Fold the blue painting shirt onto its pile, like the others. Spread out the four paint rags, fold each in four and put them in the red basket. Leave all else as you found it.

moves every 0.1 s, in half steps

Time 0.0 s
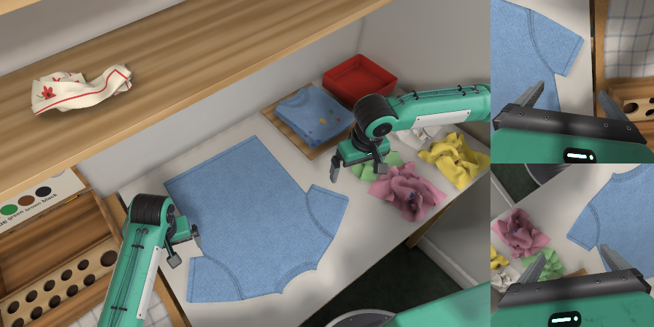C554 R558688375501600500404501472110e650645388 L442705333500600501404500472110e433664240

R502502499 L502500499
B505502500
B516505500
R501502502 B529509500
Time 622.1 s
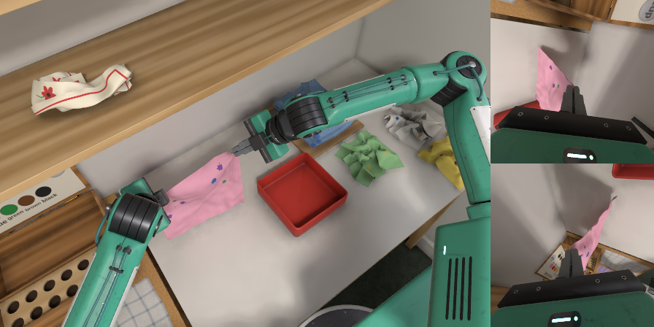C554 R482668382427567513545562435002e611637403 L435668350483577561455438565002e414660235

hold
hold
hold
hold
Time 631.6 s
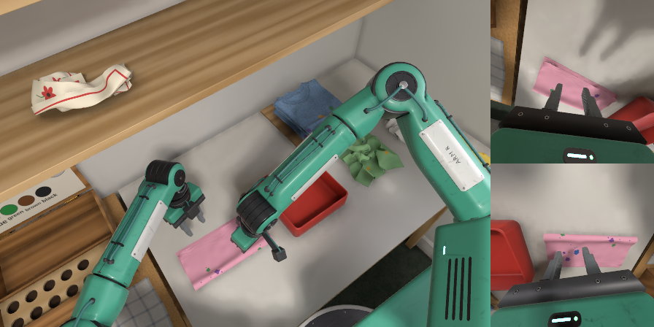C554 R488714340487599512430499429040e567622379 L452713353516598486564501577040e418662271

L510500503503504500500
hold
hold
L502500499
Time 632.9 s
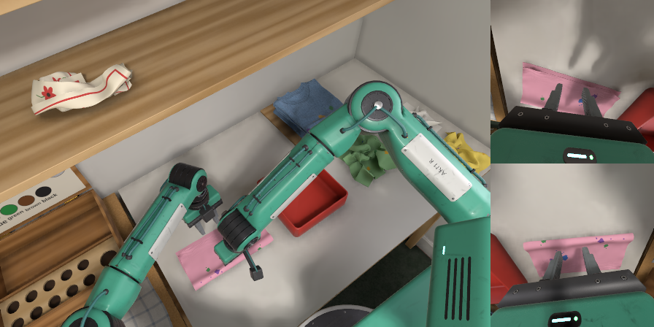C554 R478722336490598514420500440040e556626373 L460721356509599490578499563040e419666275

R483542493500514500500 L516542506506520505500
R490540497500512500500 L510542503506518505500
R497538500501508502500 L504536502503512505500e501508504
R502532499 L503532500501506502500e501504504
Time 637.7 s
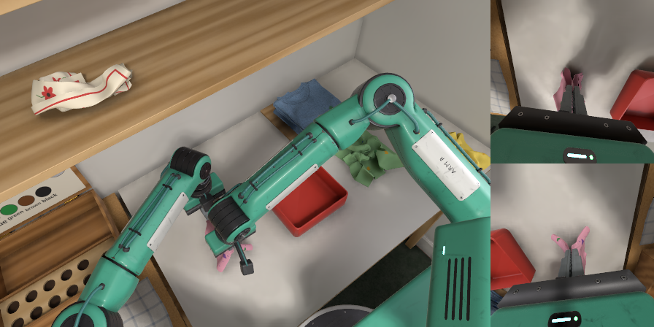C554 R476704336490598515416500445002e558620370 L462703357505600493584500555003e420657276

R512446506500498500500 L510446503498498501500
R520454508500498500500 L520454508
R528462512500496500500 L528462512500498500500
R528472512 L527472510
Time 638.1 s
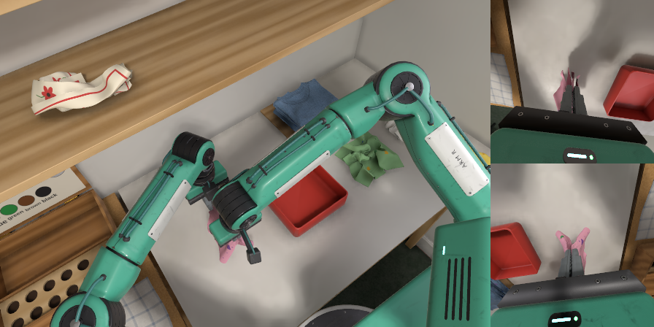C554 R480695337490598514417500444002e564615372 L465695359505600493583500555003e422653280

R523482508 L520482508500498500500
R515492504 L512492504500498500500
hold
hold
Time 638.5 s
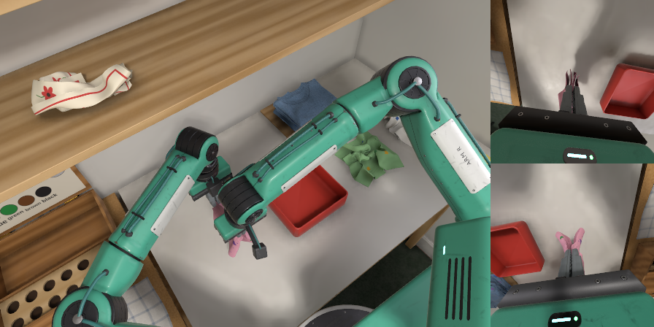C554 R482693339490598514418500443002e567614373 L468692360505600493583500556003e423652281

R502502499
hold
R504502499 L506500501
R512502504 L513500505
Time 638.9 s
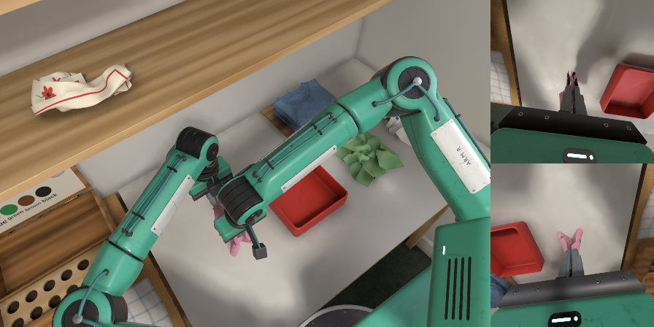C554 R483693339490598514417500444002e567614373 L468692360505600493583500556003e423652282

R524502510e521492509 L524502510
R536502516498500501500 L536502516500500503500
R547502521 L544502520e521486537
R552504525500500503500 L550504526500500503500
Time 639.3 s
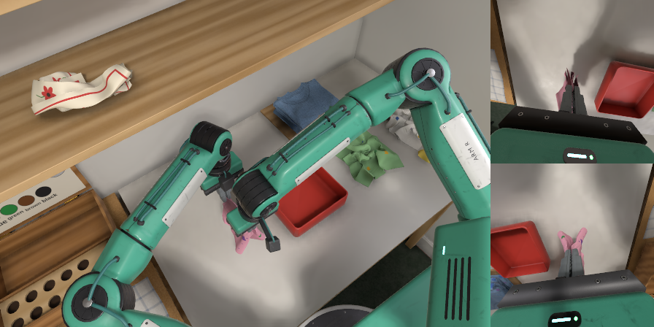C554 R490693343490599514417499444002e574612377 L475692364504600493583501556003e426650287

R553504526498500504500 L553506526500500503500
R551506527 L553508526500500503500
R551508527498500501500e553500526 L550508529498500501500
R551510527498500501500e555500525 L550508529497500502500
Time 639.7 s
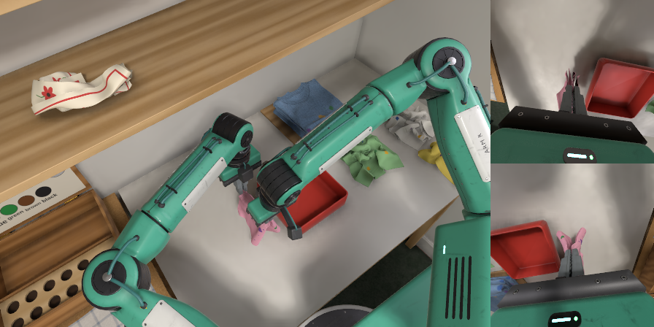C554 R501694349488598512418497443002e585612383 L486694370502600491583503556003e432650297

R550512529498500504500e557504528 L550510529498500504500
R548516530498500504500e555512530 L551516530499500506500
R548520530498500504500e557514528 L548520530498500504500
R547522528496500505500e558518527 L545524529496500505500
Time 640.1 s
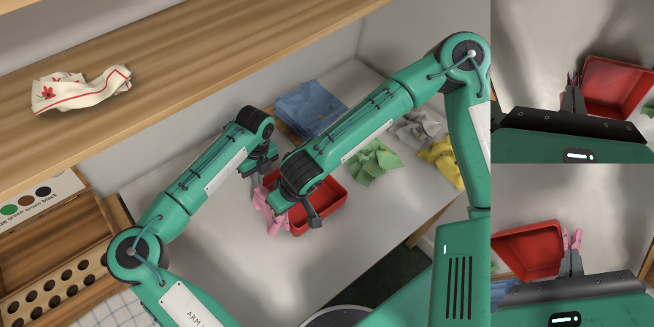C554 R511698355484598511418493444002e597614389 L496697376499599489583507556003e440650307

R546524526496500505500e557520526 L544524528497498507500
R543528526496500505500e555522525 L544528528497500507500
R540532526496500505500 L541530527498500504500
R539534524496500505500 L537532525498500504500
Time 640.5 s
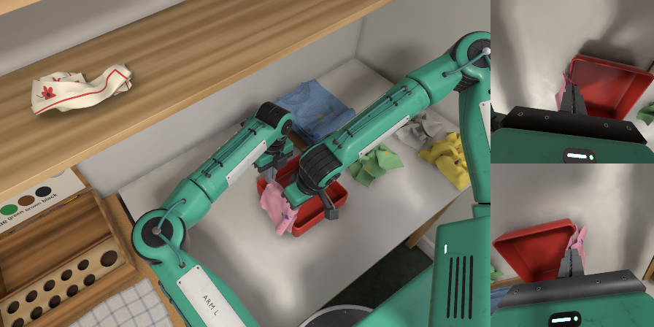C554 R520704361480598508418488444002e609618394 L505703383495599486582512556003e449651316

R539536524496500505500 L536536523497500507500
R538536522496500505500 L538538522497500507500
R536538523498500504500 L538538522498500504500e544514535
R535540522498500504500 L536538523498500504500e545512532
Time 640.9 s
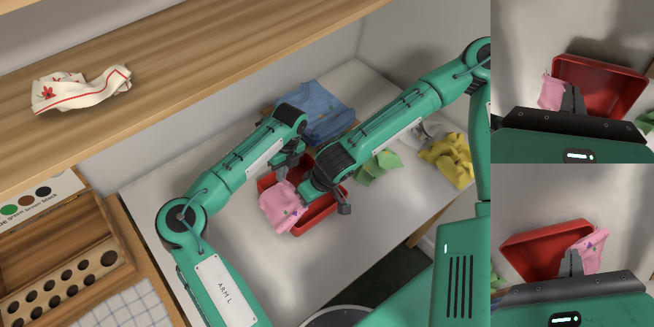C554 R528711367477597505419484444002e619625398 L513711388491598484581516556003e458655324

R535540522498500504500 L533540523498500504500e548512533
R535538522498500504500e547526508 L536538523498500504500e546518531
R536536523497500502500e549526507 L536536523498500504500e548522530
R538534522497500502500e552528507 L536536523e550520529
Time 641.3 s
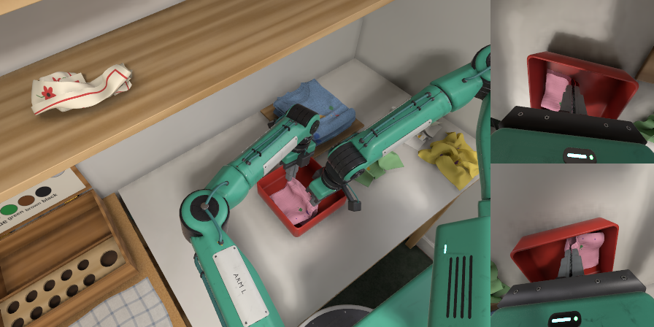C554 R536719372475597503419480444002e630631400 L521719394489598482581520555003e468658330

R539534524500500503500e550528504 L536534523500500503500
R536532523e546526502 L536532523
R531530520500500500500e537520501 L534530520501500502500
R525524514 L526522516
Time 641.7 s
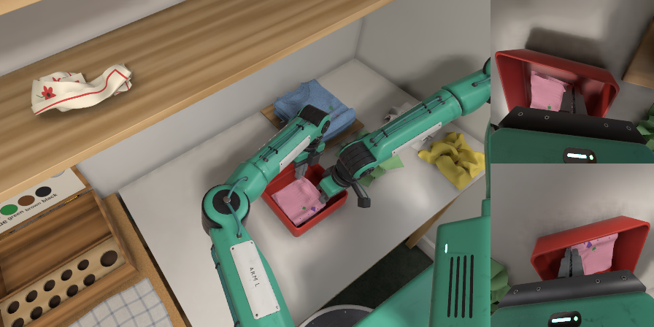C554 R543726378473596503419479445002e639637401 L529725399487597481581521555003e478662335

R517516510 L517516510
R510508503
L502502499
hold
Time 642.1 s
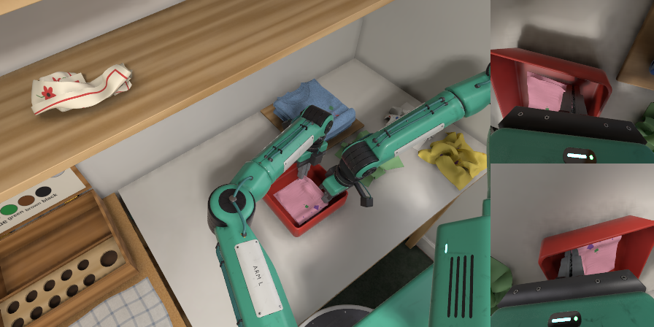C554 R545727379474596503419480444002e642638401 L531727400487597481581521555003e481664336

hold
R499500498
hold
L496500498
L495502496
hold
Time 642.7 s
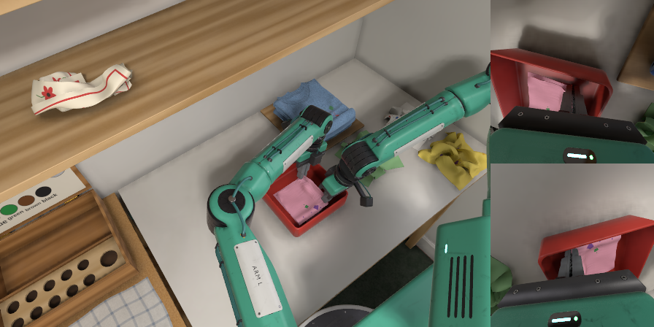C554 R545727379474596503419480445002e642638401 L530727400487597482581521555003e480664336

hold
R500502497500500500511 L499500498500500500510
R502502499 L502500499
R506500501500500500519 L506500501500500500511
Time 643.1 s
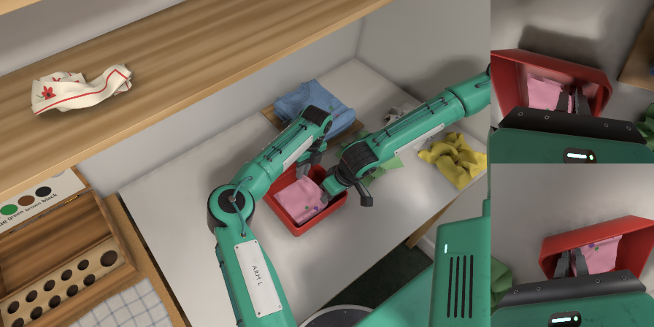C554 R545727379474596503419480445022e642638401 L530727400488597481581521555022e480664336

R507498503 L507500503
R508496504 L508496504
R507494503 L507492503
R503490500500500500503 L504488499500500500503
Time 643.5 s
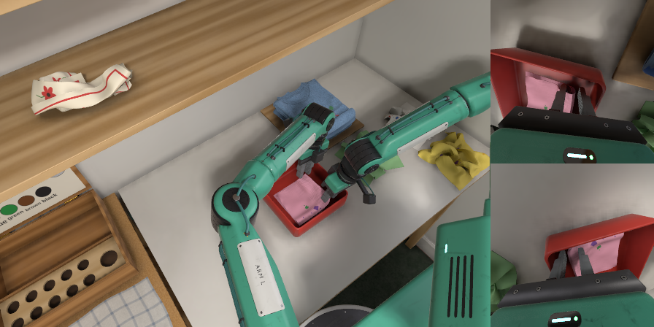C554 R547726380474596503419479445028e645638400 L532725401487597481581521555027e483664337

R500476497 L504476499
R500458497 L506460501
R504440499e523474484 L506442501
R510432503500500500504e528470480 L502430499502498499504
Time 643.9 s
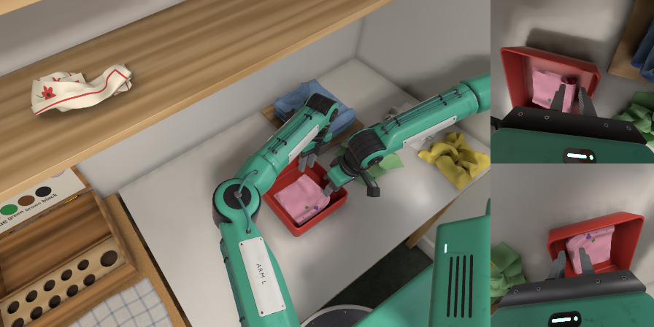C554 R548716380473596503419479445032e648635398 L533715402488597481581521555032e484660337

R515440504502502499500 L491434491501492494500
R521456505501502494500 L475450481499486488503
R532470507500502493500 L449462465498482484500e425486467
R542478507501502492503 L425468453500480483500e402486454
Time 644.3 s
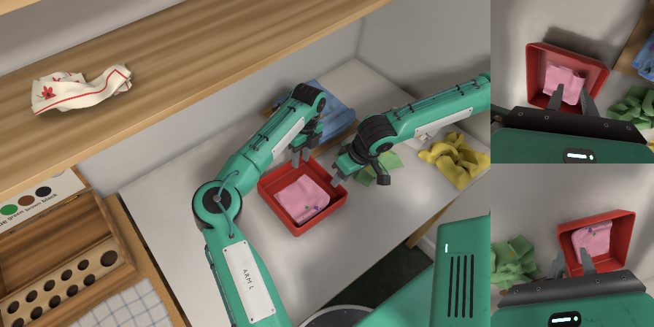C554 R552707382476597503418482446031e655632394 L528706398496598480577515562034e475655333

R546484507503502493500 L415472442500478483500
R545488508503502493500 L416474440499478481500
R541496510500504493500 L424478441496476481500
R535502512499504491500 L432480445495474479503e418510436
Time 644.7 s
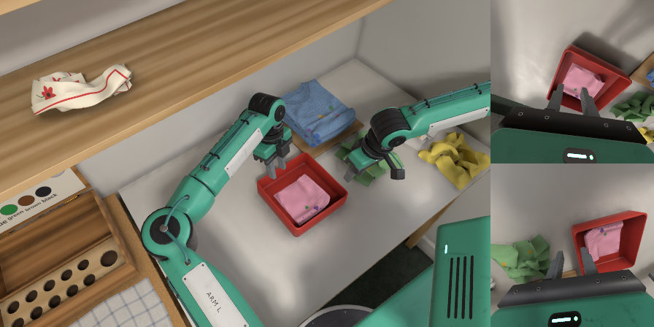C554 R563704385482598504416486448034e664634391 L508699385515597481565505576036e452655319

R531504510500502493500 L436482445492472479500e424508431
R529504509500502493500e516502491 L437480442492472479500
R529506509500504493500 L437480439492472479500
R526506509500504493500 L440480439492474479500
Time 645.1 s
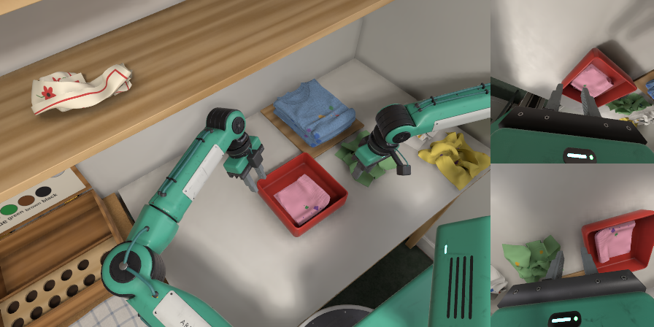C554 R569705387486599504414490449034e668635389 L497695375532593481550501586037e436658303

R526506509500502493500 L441484441492474479500
R526506509500502493500 L444484442492472479503
R526506509500504493500 L444484442492472479500e454512417
R524506510498504494500 L447486442492474479500
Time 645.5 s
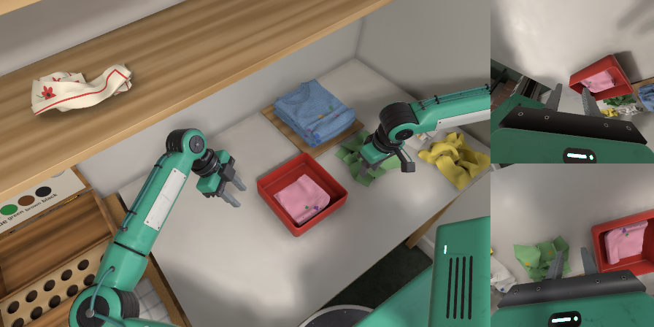C554 R575706389492600503413494451034e671637388 L483691361552584485529499596040e424663285

R524506510498502494500 L449486445495472479500
R523506508499502496500 L451488449497472478500
R523506508499504496500 L451488449500474476500
R523506508 L454488449503474476500e477518406
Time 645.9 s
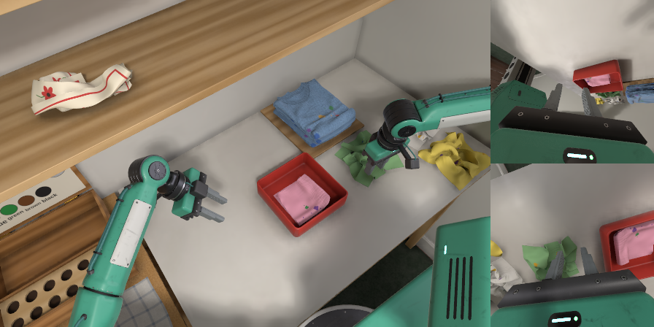C554 R580707392495600502412497453034e675639387 L472688350567574496509497600040e417667266

R520504508500502497500e515516497 L454486452504472478500e482510405
R522504507500502497500e513522498 L457486452504474478500
R522506507498504497500e513524498 L457488452504474478500
R521506509e512520496 L459490453504472478500
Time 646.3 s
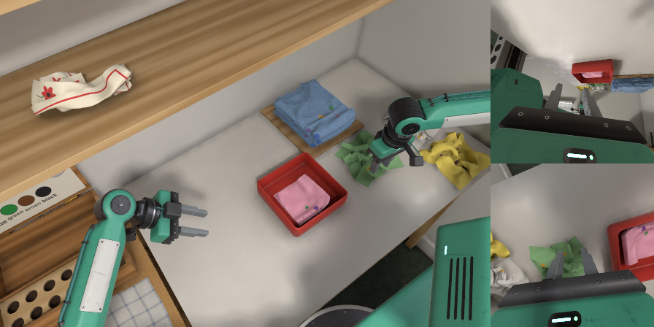C554 R584708394497600501411498455034e678644386 L462685340578562513488494599040e414670244

R519506509499502498500e514514495 L459490453504472478500
R520506508500502497500 L462488453504474478500
R520506508500504497500 L462488453504474478500
R519506506499504498500 L463490455503474476500
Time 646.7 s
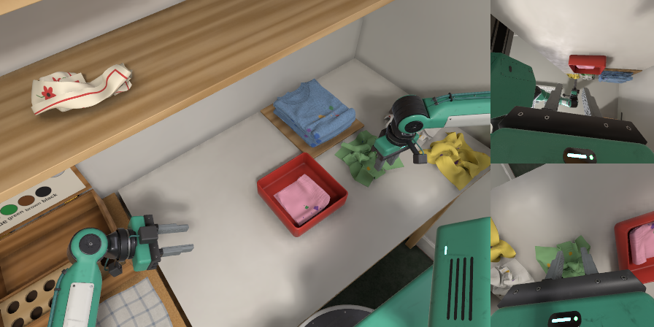C554 R588709395498600501410499457034e681647384 L455682332582550529470495595040e415672224

R516506506499502498500 L467492457504474478500
R515504507499502498500 L471494462503476480500
R513504505499502498500 L476496470502482486500
R510504503 L485496479502488489500
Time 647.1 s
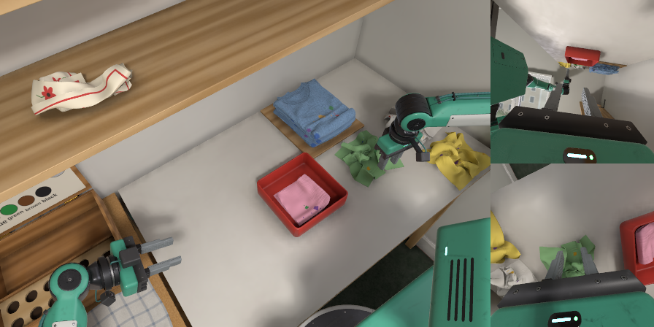C554 R591710397499600500409500458034e683649383 L448681323582536545452499588040e419672208

L495498489
hold
L502502499500500500500
hold
hold
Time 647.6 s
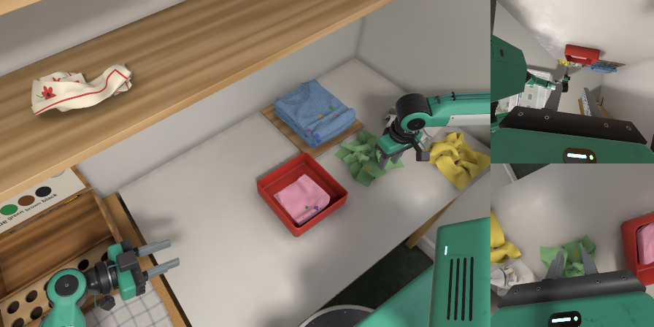C554 R591710397500600500409500458034e684649383 L447681323582534546451500587040e420671206

hold
hold
R500502497 L504502499
hold
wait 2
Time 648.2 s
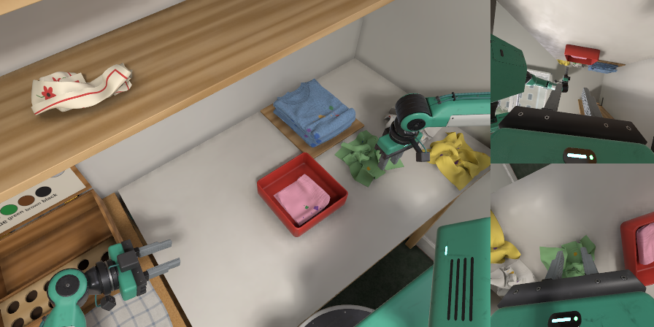C554 R591710397500600500409500458034e684649383 L448681323582534546451500587040e420671206

R506502501500494500500
R508502504500488500500
R512502506500478500500 L502500499
R516502508502472499500
